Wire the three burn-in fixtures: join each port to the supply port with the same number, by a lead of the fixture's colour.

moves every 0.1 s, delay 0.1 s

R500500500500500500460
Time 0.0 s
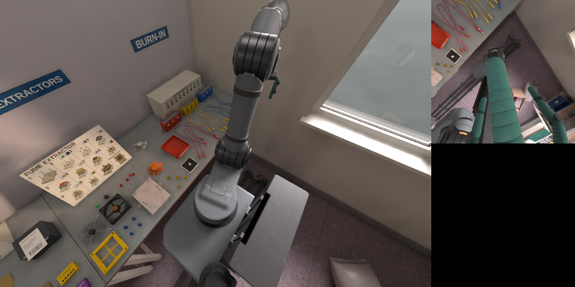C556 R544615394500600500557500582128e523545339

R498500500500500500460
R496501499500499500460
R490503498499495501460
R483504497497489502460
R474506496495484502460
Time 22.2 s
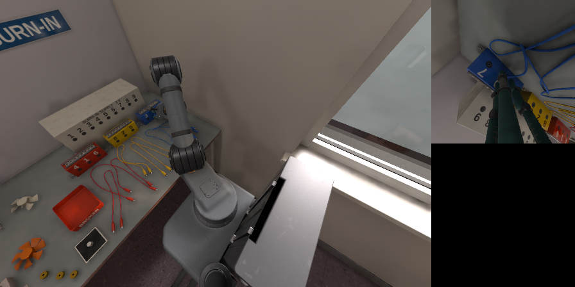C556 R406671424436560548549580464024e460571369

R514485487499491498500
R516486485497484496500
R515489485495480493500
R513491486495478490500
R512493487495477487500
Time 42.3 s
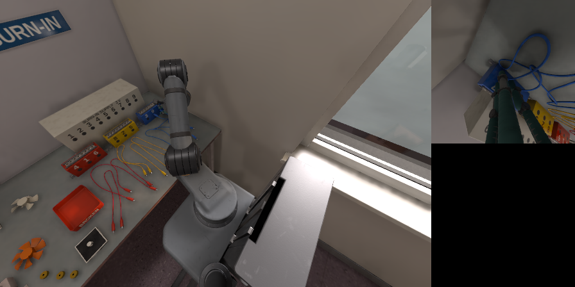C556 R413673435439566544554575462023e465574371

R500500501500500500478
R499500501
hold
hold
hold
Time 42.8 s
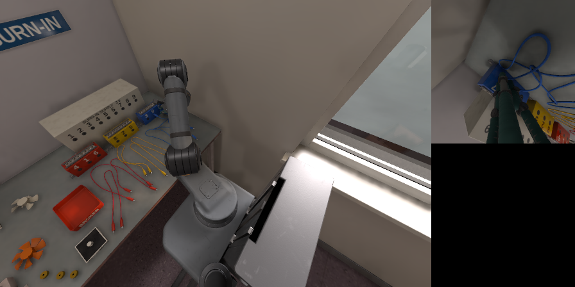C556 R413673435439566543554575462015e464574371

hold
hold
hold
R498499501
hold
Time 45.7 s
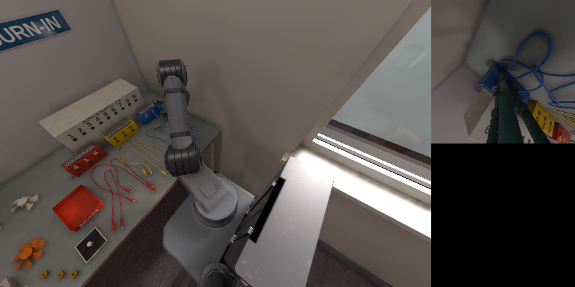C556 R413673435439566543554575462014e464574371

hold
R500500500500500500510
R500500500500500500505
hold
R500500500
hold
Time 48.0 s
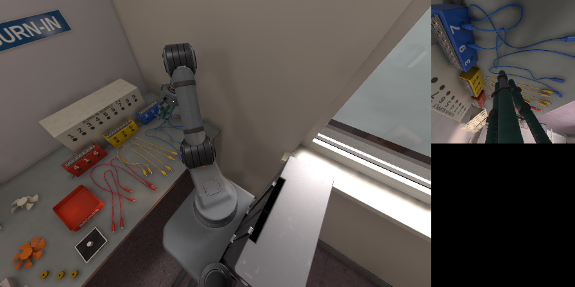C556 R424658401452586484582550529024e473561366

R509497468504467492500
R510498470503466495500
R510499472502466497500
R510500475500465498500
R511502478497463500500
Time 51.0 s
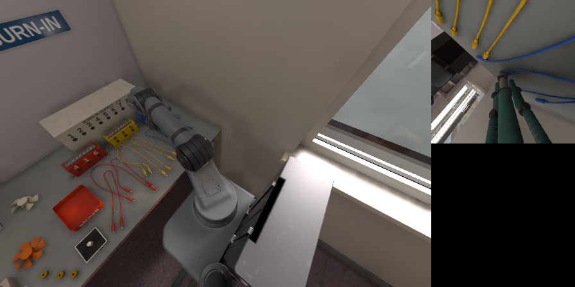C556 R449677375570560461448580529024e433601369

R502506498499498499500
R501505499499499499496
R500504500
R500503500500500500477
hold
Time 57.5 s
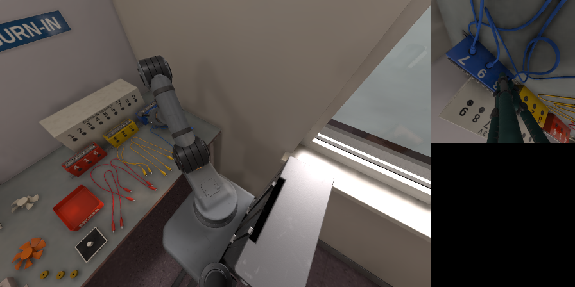C556 R398672414437561549548579462013e451570366

hold
R495499503
R497499501
hold
hold
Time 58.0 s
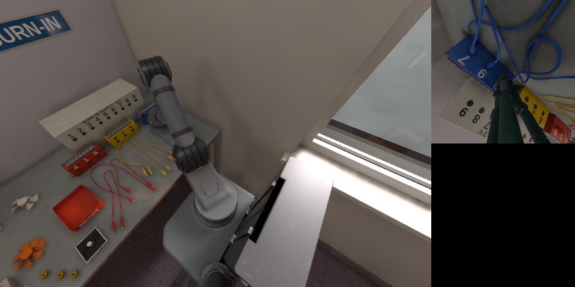C556 R398672414437560549547580463013e451570366

hold
R498499500
R499499500
R500499499
hold
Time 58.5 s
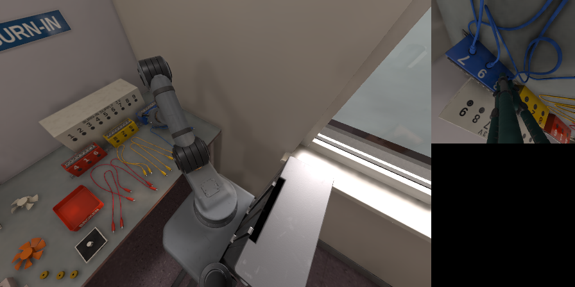C556 R398672414437560549547580463013e451570366

R501499499
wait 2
R501498499500500500510
R501498499500500500506
hold
R500501500
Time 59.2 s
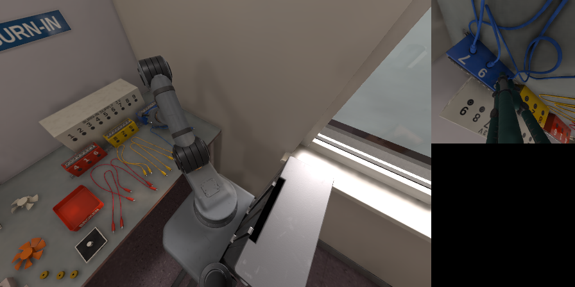C556 R398672414437560550547580463020e452570366

hold
hold
hold
R502498498500500500505
R504495496
R510489490500498500500
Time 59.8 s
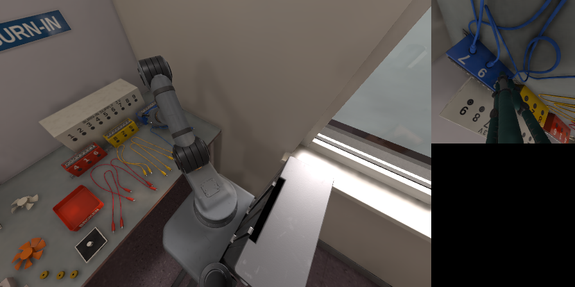C556 R398672414437560549547580463019e452570366

R516484483500493500500
R518483479499483499500
R518485476498474497500
R519488475498469495500
R518490474498467494500
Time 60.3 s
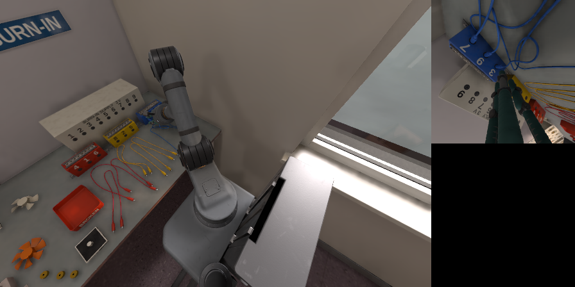C556 R406664404429562533556579474024e466562365

R518491473498466493500
R518493473499466493500
R518494473500466493500
R517495472501466493500
R516496472502466494500
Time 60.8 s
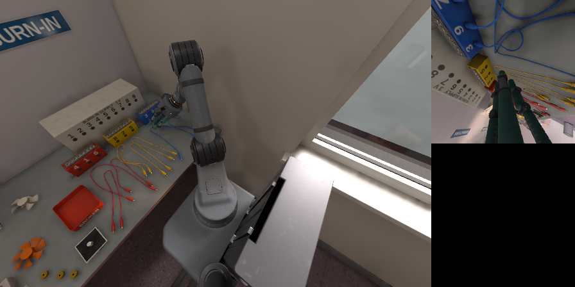C556 R416659390431571487570570514024e479559366

R516497473502466495500
R515498473502465495500
R513499474502464496500
R511499476502464498500
R511500477501463499500
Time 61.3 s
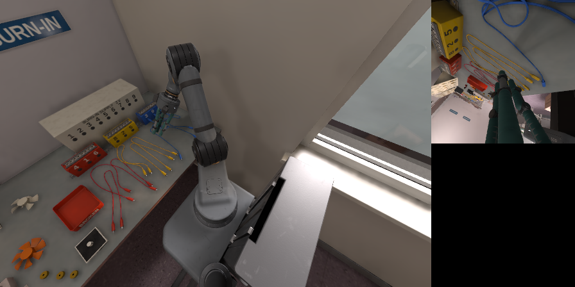C556 R424657375458578454552563558024e475562368

R509502480499462499500
R507503482498462500500
R505505485497461500500
R504506487496461500500
R502507490496461499500
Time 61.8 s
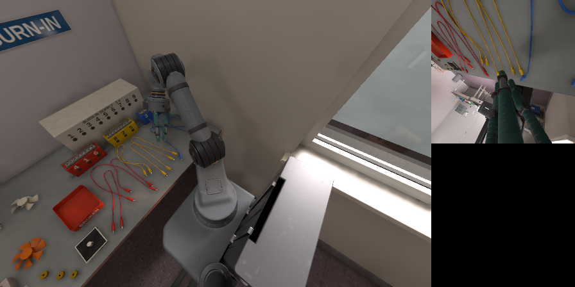C556 R429658365498578437501563578024e460571369

R500508493495461498500
R498509495495460497500
R497511498496460496500
R496512499497462496500
R496513500498465497500
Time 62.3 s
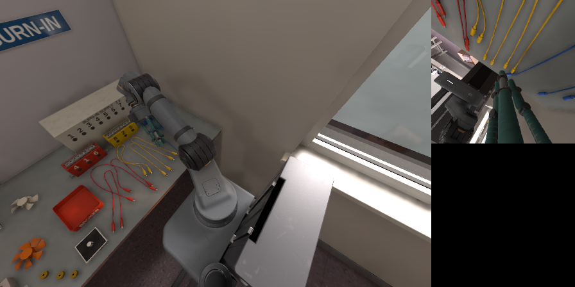C556 R429662362547571448452570553024e435586364

R496517502499474498500
R496520503500484499500
R498516503500492500500
R499509501
hold
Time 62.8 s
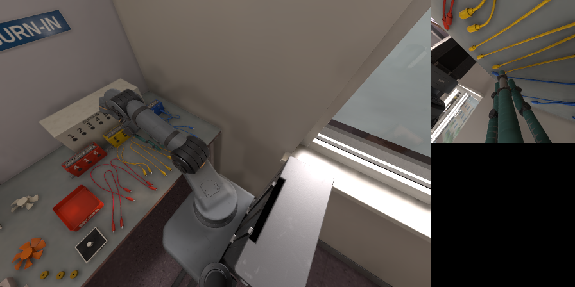C556 R428671362567568470437573527024e422594355

hold
hold
R507501498
R514503496500500499500
R520505495499500497500
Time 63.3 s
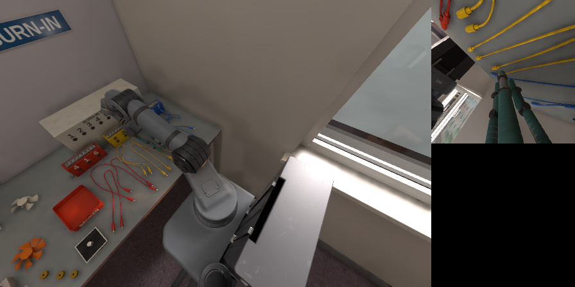C556 R430672362567568471437573528024e423594355

R521506494498501495500
R519508495497501494500
R516509496497500493500
R511508496497500494500
R506507497498500496500
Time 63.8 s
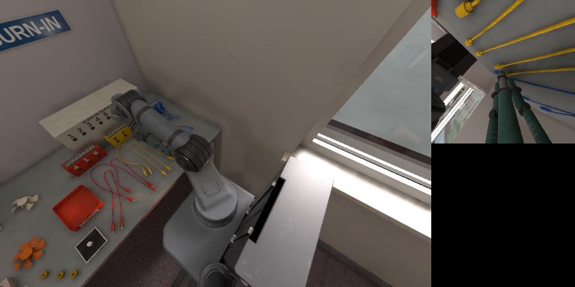C556 R439676359573560467446580525024e424596357

R504506499
R502505500500500500496
R501503500
R500502500500500500476
R500502500
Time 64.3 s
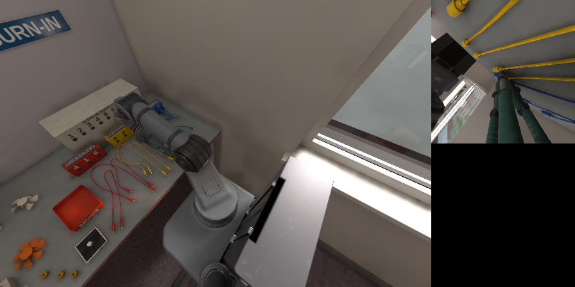C556 R441679359575557466448582524019e424599358

R499502500
hold
hold
hold
hold
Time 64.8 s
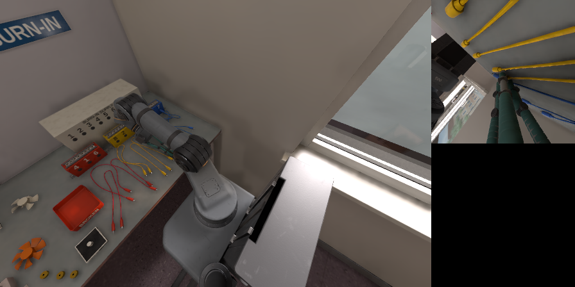C556 R441679359575557466448582524014e423600358

hold
R499499500
R499494501
R496485502500503500500
R493477504500508500500
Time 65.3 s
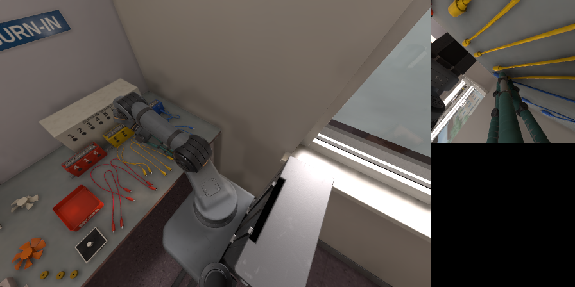C556 R441677359575557466448582524014e424599357

R489478506501518501500
R487482507502528503500
R487485509503533503500
R486487509503535504500
R483489508504536504500e536490523
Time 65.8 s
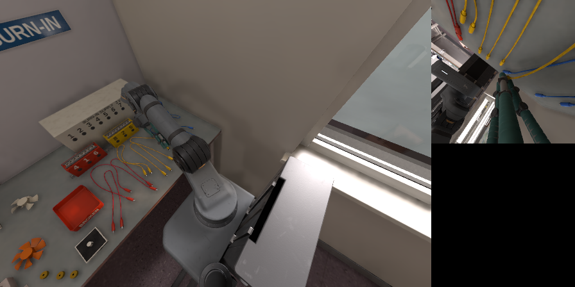C556 R434667363550562440461578548014e431596366

R482490509505535503500e536484518
R482492510506535502500e534478513
R480494510506535501500
R479495509505535501500
R479496510505536501500
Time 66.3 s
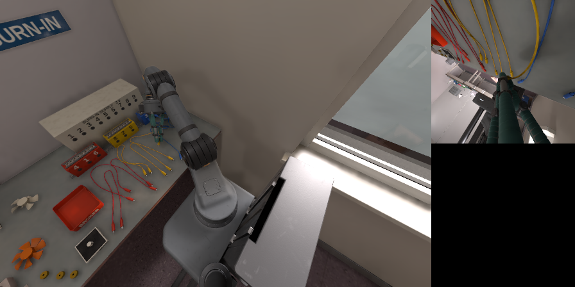C556 R423662367502570429499571570014e449587375

R480497510504536500500
R480498510502536500500
R480500510501536500500
R481501509500536500500
R481502508499536502500
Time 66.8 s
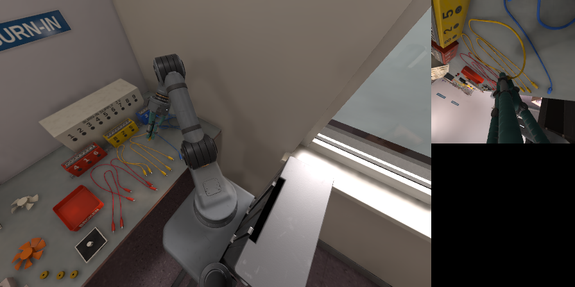C556 R412661373458572445544569557014e462572372

R482503508498536503500
R483505509498536504500
R484506508498536505500
R485506507499536505500
R485507506499536505500
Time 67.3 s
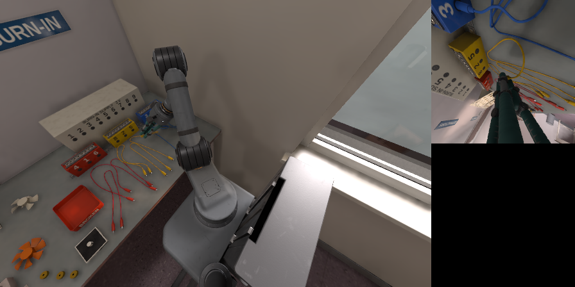C556 R403663378426566484564575514014e466562365

R485508506500536506500
R485509508501536505500
R485510509502535503500
R484511509502531502500
R482512511502522501500
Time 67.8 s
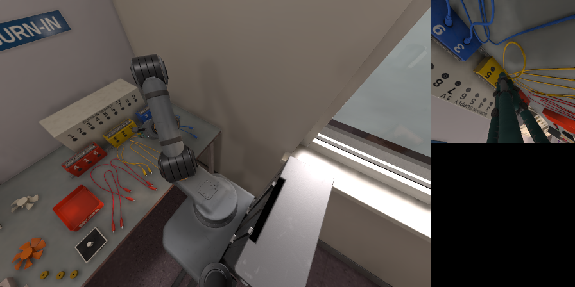C556 R395668382427559535552581474014e452565357

R481511513502511500500
R485507510501504500500
R492503505
Re505503481
hold
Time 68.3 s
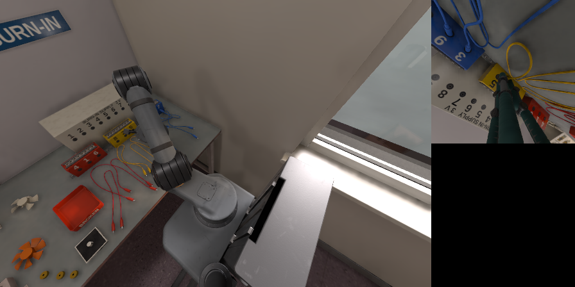C556 R388672387433557547547582467014e438570351

hold
hold
hold
R499500500
hold
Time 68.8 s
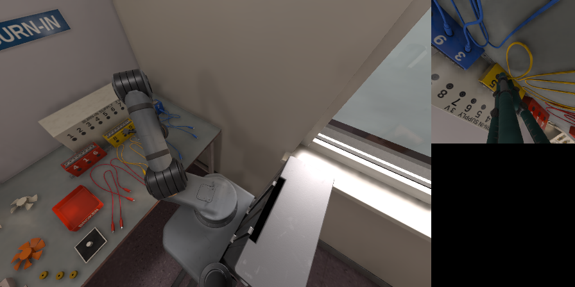C556 R388672387433557547547582467014e440570347

hold
hold
hold
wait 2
R499500501
R497500502499501500500
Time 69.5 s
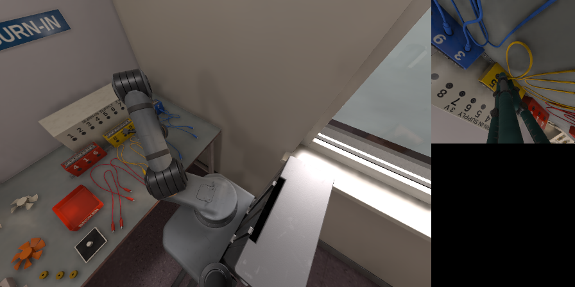C556 R388671387433557547547582467014e440570347

R495501503499501499500
R493501504499501499500
R493500505499501499500
R494500504
R494499504
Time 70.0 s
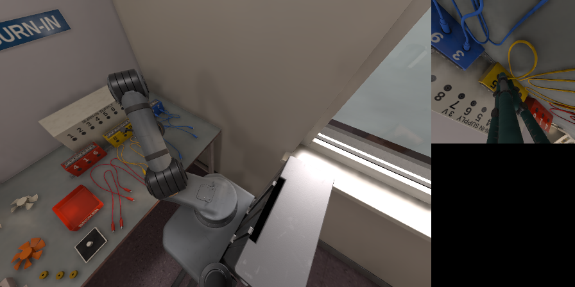C556 R384672389434559547548581465014e438570346

R494500504
R494500505
R493499505
R492500505
R491500506
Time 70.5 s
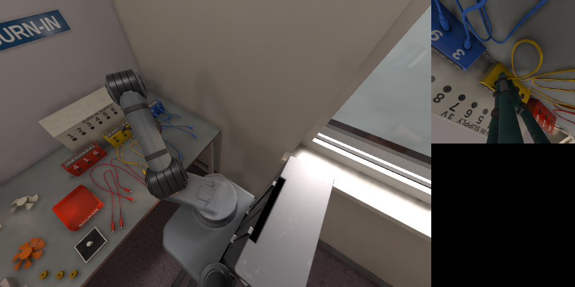C556 R382672391435560547549580464014e436570345

R491500506
hold
R495500503
R497500501
R498500501
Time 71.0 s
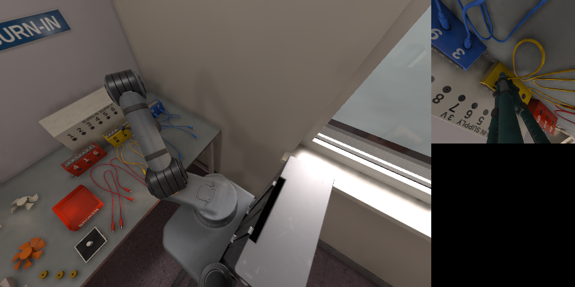C556 R381672391435560547548580465014e436570345

hold
hold
R499500500
hold
R500500499
hold
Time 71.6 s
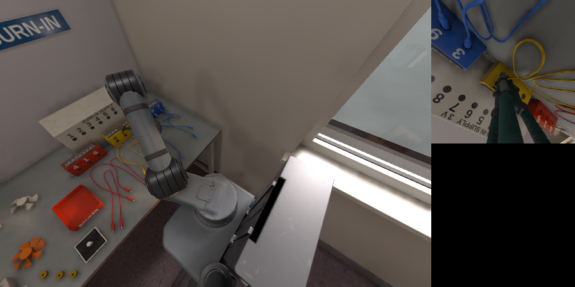C556 R381672391435559547548581465014e436570345

R501500499
hold
hold
R501500499500499500510
R501500499500499500505
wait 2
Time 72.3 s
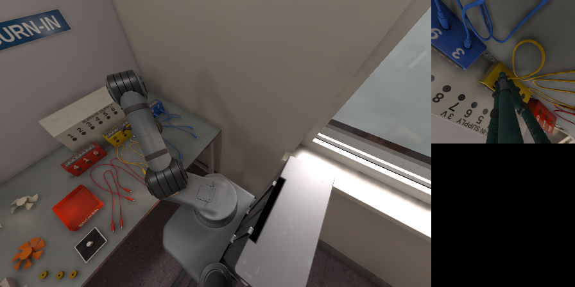C556 R382672391434559547548581466021e436570346

hold
hold
R501498499500501500505
R504495497500500500500
R510489491500498500500
R517485485500496499500
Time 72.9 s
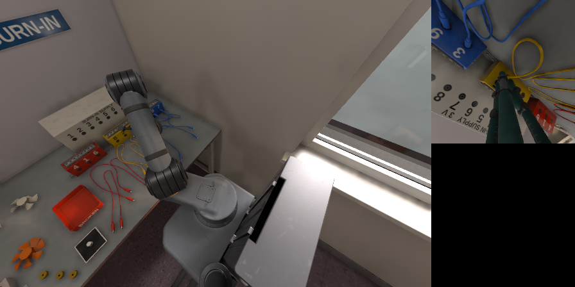C556 R382671390434559547548581466023e437569345

R521484480499487498500
R522485478498477497500
R524488478497472496500
R524490476497470495500
R523491474498469494500
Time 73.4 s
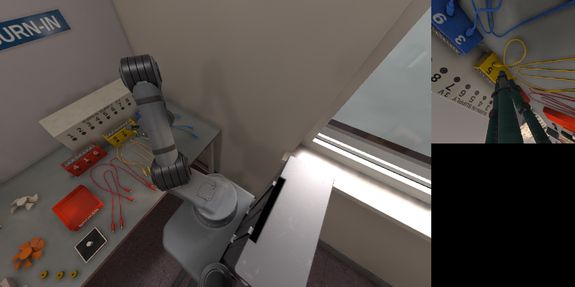C556 R393663380426563525560578480024e453559347

R524492474499469494500
R524494474500469493500
R524495474501469493500
R523495474501469494500
R522496474501468495500
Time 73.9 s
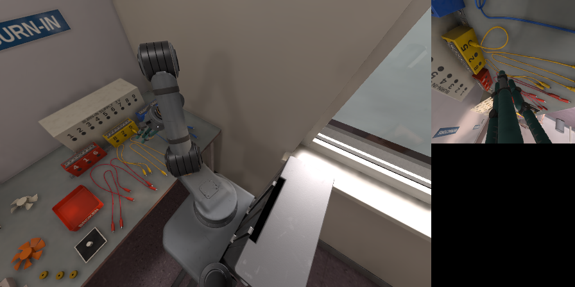C556 R406658366433572484570569518024e464553350

R522497475502468495500
R521498476502467496500
R519499477501466497500
R517500478501465498500
R515502480500464500500
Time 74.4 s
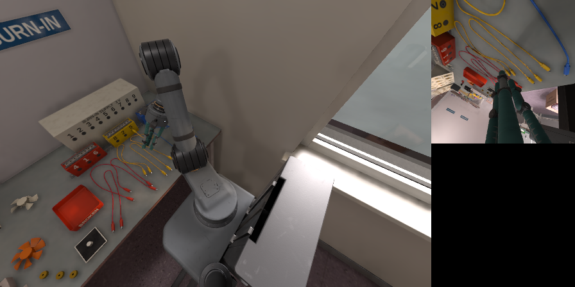C556 R418656352459578453551563559024e464554352

R514503482499464500500
R511504485497464500500
R508505488496464500500
R506507491495463500500
R504508493495462499500
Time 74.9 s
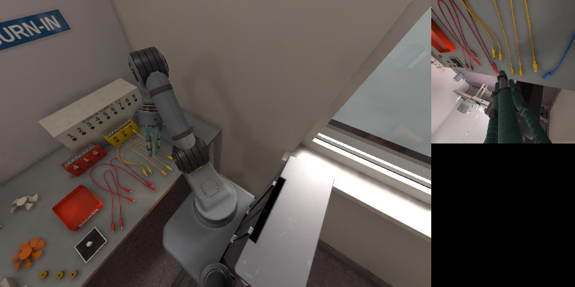C556 R425658343498576436502564576024e451561356

R501509496495463498500
R499510498495463498500
R497512499496464498500
R496514501497467498500
R496517502499477498500
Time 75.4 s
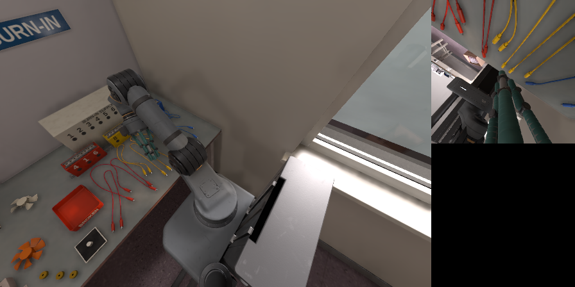C556 R425663341545570444455572554024e429576353

R497520503500487499500
R499515502
R499508501500499501500
R499503501
R500501500
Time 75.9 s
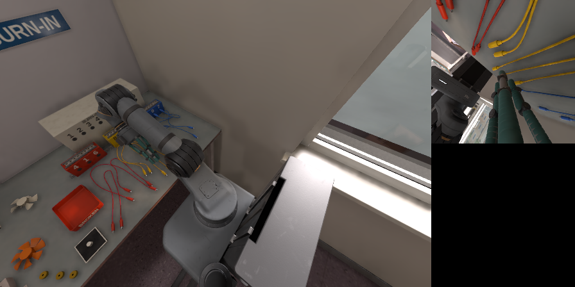C556 R424671342559568456445573540024e420585349

hold
hold
R507501497
R514503495500500499500
R520504493498500497500
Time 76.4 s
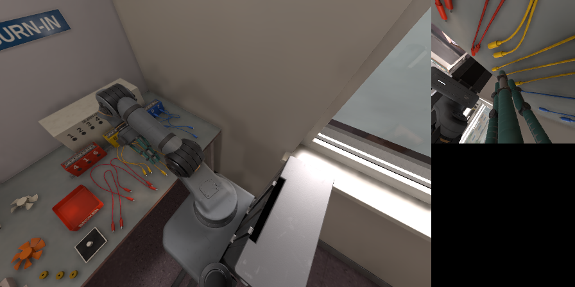C556 R425672342559568456445573540024e421584349

R522506491497500496500
R519508492496499495500
R516508494496499494500
R511508496497500495500
R507508497498500496500
